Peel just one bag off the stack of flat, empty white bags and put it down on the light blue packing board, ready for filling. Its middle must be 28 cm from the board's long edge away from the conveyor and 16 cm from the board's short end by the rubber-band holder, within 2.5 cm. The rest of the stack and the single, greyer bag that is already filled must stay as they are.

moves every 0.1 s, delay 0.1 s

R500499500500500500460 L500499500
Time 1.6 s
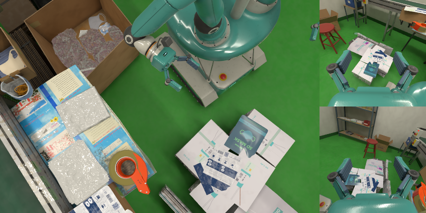C578 R524721320579507439442475423096e530671376 L645728353475529408403497525096e648673467

R497500498498501504460
R492502494495503512460
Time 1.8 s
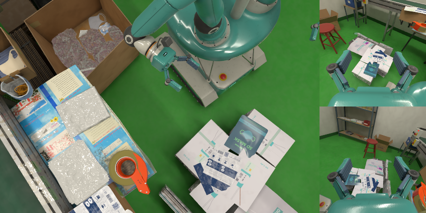C578 R524721320578507438442474423096e530671376 L645728353475529408403497525096e648673467

R486505490492504520500
R481507486489504526460
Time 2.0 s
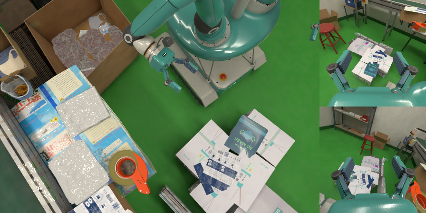C578 R522722318576513436444463426083e531671376 L645728353475529408403497525096e648673467

R477508484488504530460
R476509483488503532460
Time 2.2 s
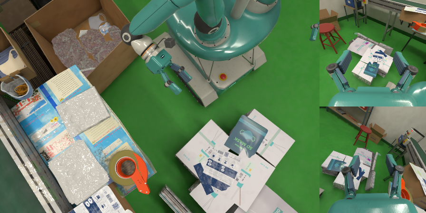C578 R517724315570523432451446431057e531670377 L645728353475529408403497525096e648673467

R475509482488502532464
R473509481488501532500
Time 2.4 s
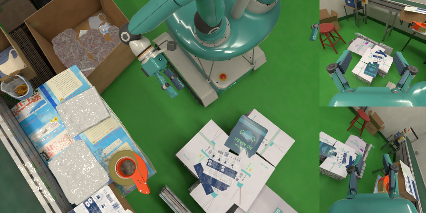C578 R512726311562533429466429438042e532670377 L645728353475529408403497525096e648673467

R472509480489500532500
R472510480490499532500
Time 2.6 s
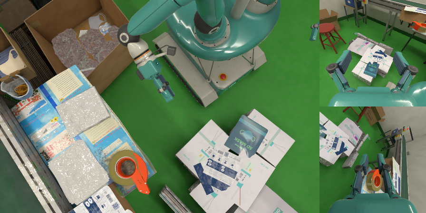C578 R505729307553541425485418445020e532670377 L645728353475529408403497525096e648673467

R472510480491498532500
R471510480492497533500
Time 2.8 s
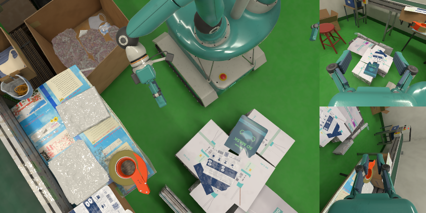C578 R499731302543547423507413451019e531670377 L645728353475529408403497525096e648673467

R471510480493496533500
R470510479494495533500
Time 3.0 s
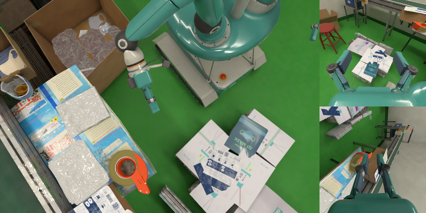C578 R493733298533552421530415457019e529671377 L645728353475529408403497525096e648673467

R470510479495495533500
R470511479497495533500
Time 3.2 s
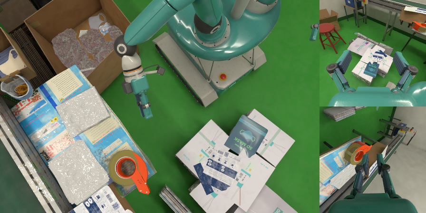C578 R486736293523556420552424462019e527672376 L645728353475529408403497525096e648673467

R469511478499494534500
R469512478500493534500
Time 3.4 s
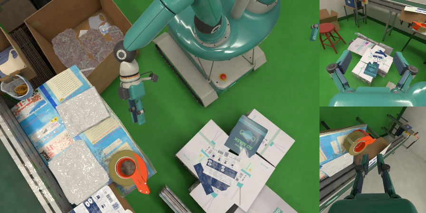C578 R479738288511559420572439466019e525672374 L645728353475529408403497525096e648673467

R469513479501493533500
R469514479503493533500
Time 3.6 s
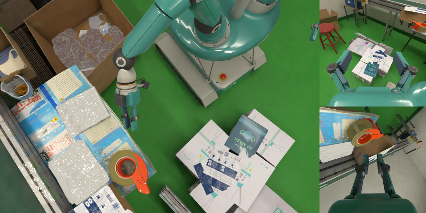C578 R472741284501561421587460470019e522674372 L645728353475529408403497525096e648673467

R470514478505493533500
R470515479506493532500
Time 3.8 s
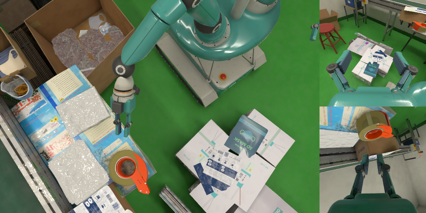C578 R465744279490562422595484475019e519676369 L645728353475529408403497525096e648673467

R470516480508493532500
R470517480510493532500
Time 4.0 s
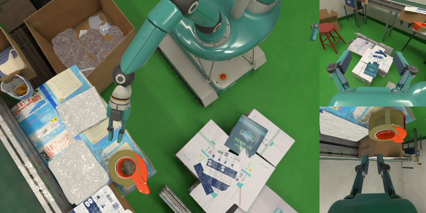C578 R459748274479562425598509480019e516678365 L645728353475529408403497525096e648673467

R471518479512493531500
R471519479513494531500
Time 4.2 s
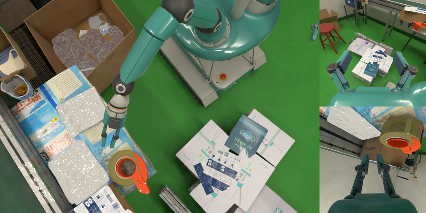C578 R452752270468562428593534487019e512681361 L645728353475529408403497525096e648673467

R471519480514494530500
R472519480515494530500
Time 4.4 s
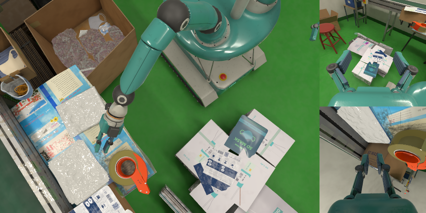C578 R445756265457560433583555496019e509685356 L645728353475529408403497525096e648673467

R473519480517495529500
R474521481519496528500
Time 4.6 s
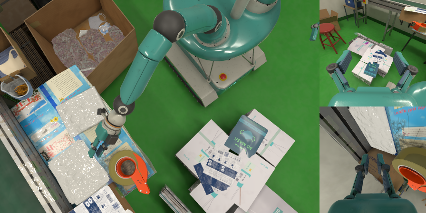C578 R439760261447557437568573508019e507690350 L645728353475529408403497525096e648673467

R478519484517497524500
R483515488513498518500
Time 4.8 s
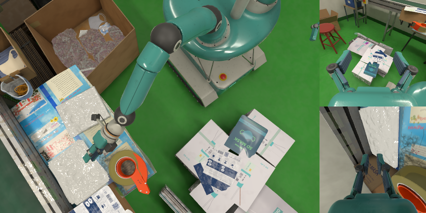C578 R433765257437554444552583521019e504696344 L645728353475529408403497525096e648673467

R490509493508499511500
R496503497
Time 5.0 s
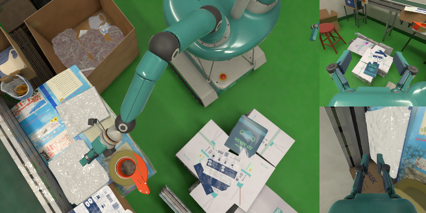C578 R430768255432551448542586529019e503701339 L645728353475529408403497525096e648673467

hold
hold
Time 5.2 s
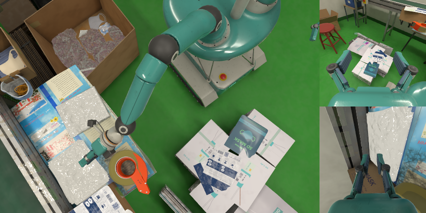C578 R430769255431550448540586530019e502703338 L645728353475529408403497525096e648673467

R499501500
R494510499
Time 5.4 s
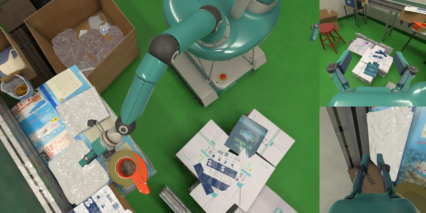C578 R430769255431550448540586530019e502703338 L645728353475529408403497525096e648673467

R489519498500500501500
R491521499
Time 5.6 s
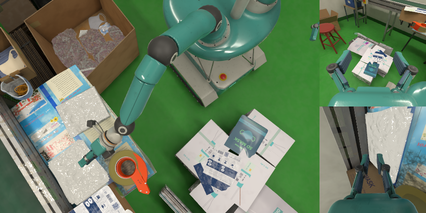C578 R428772254431550448540586530019e502705337 L645728353475529408403497525096e648673467

R498516501
R502508503
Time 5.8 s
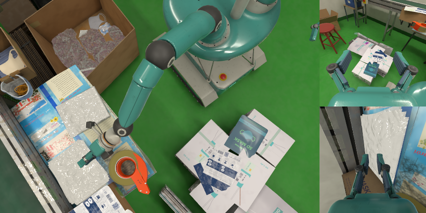C578 R426776254430550448540587530019e500708336 L645728353475529408403497525096e648673467

R503503506
R504502510
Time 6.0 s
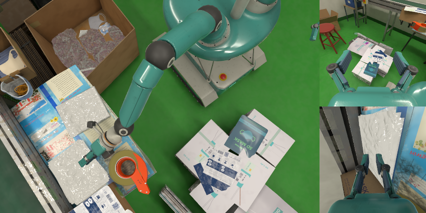C578 R427778255430549448539587530018e500709335 L645728353475529408403497525096e648673467

R505501512
R505500512
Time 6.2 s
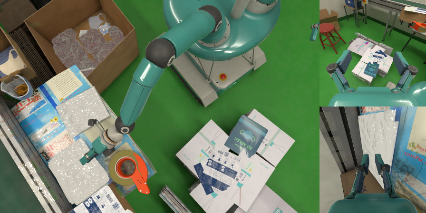C578 R428778257430549448539587530018e500707336 L645728353475529408403497525096e648673467

R504499511
R504494508
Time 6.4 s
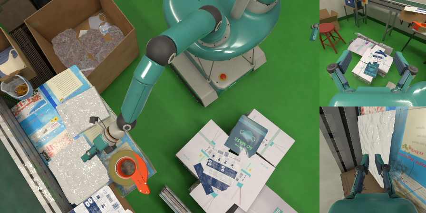C578 R429778260430550448539587530018e500705338 L645728353475529408403497525096e648673467

R505489506
R513491511
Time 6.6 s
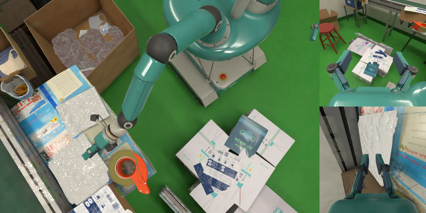C578 R430777261430550448540587530019e501704339 L645728353475529408403497525096e648673467

R521497516
R521505515
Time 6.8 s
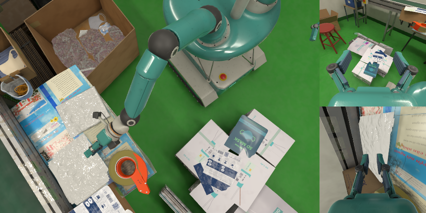C578 R434775264430550448540587530019e502701341 L645728353475529408403497525096e648673467

R515511511
R507514506
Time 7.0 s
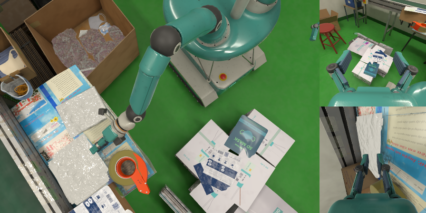C578 R438777267430550448540587530019e504698342 L645728353475529408403497525096e648673467

R501514501
R496508497
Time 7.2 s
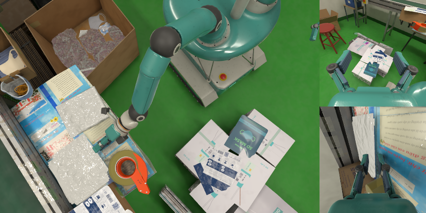C578 R439780268430550448540587530019e504698342 L645728353475529408403497525096e648673467

R492501494
R490499493
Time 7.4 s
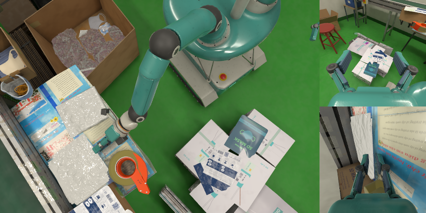C578 R438781267430550448539587530019e503700341 L645728353475529408403497525096e648673467

R491498494
R495498496
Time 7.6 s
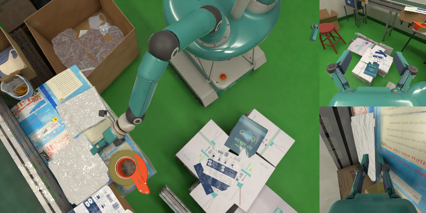C578 R436781266430550448540587530019e502701340 L645728353475529408403497525096e648673467

hold
hold
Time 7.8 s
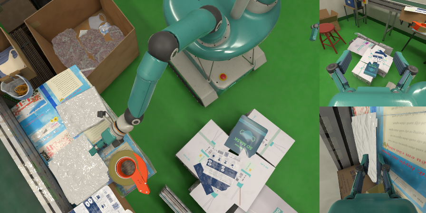C578 R435781265430550448540587530019e502702340 L645728353475529408403497525096e648673467

hold
hold
hold
R500498500
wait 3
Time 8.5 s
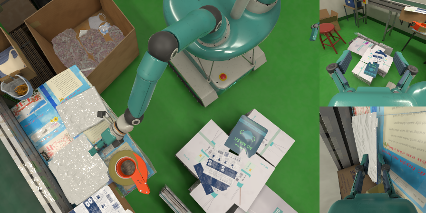C578 R435781265430550448540587530019e502702340 L645728353475529408403497525096e648673467

R499499500499500500480
hold
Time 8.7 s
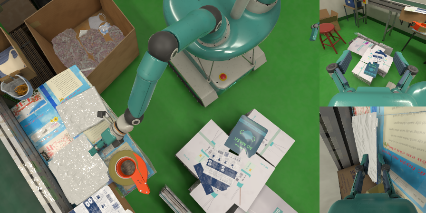C578 R435781265430550448540587530019e502702340 L645728353475529408403497525096e648673467

hold
hold
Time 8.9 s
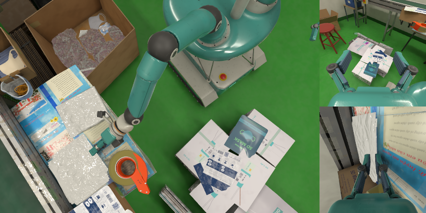C578 R435781265430549448540587529005e502702340 L645728353475529408403497525096e648673467

hold
hold
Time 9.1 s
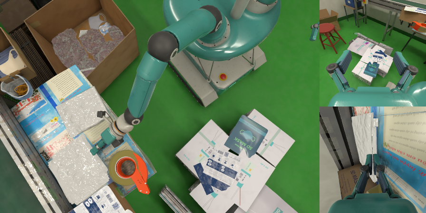C578 R435781265430549448540587529001e502702340 L645728353475529408403497525096e648673467

R499493501
R497484503
